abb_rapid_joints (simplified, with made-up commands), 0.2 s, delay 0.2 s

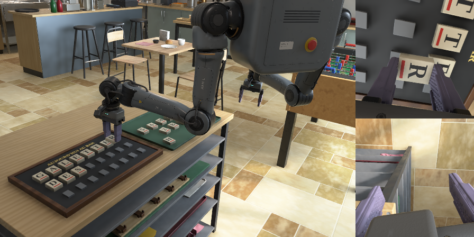R joints 11 1 0 89 10 -96 32, 508 -265 58, 7 0 -100, -67 -74 -5, 94. L joints -6 -1 49 110 14 -106 -116, 247 537 80, 0 0 -100, 80 60 0, 45. Torso joints 559. Base. Camera -928 718 688, 85 -33 -41, -34 -94 5
T_ROB_R: MoveAbsJ [10.7,1.1,-0.4,89.3,10.1,-95.9,32.4], v10, fine, tool0;
T_ROB_R: g_MoveTo 94.0;
T_ROB_L: MoveAbsJ [-5.9,-1.5,49.1,110.4,14.3,-106.0,-116.0], v10, fine, tool0;
T_ROB_L: g_MoveTo 45.3;
Set_torso [558.9];
Set_base [0.0,0.0,0.0];

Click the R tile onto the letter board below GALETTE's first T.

T_ROB_R: MoveAbsJ [10.7,1.2,-0.5,89.3,10.1,-96.0,32.4], v10, fine, tool0;
T_ROB_L: MoveAbsJ [-3.8,-1.2,63.3,106.5,13.2,-104.1,-130.4], v300, fine, tool0;
T_ROB_L: g_MoveTo 35.3;
Set_base [0.0,0.1,0.0];
